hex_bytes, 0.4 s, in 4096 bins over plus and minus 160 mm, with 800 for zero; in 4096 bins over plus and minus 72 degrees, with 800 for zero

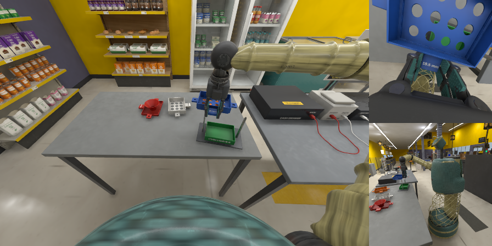R 129 362 437, 0 100 -1, 97 0 -23, 39. Base. Head -1 45. Camera 567, 0 71 71, 100 0 0

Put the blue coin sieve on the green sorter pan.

670A778738028087F1BCC800800800800800
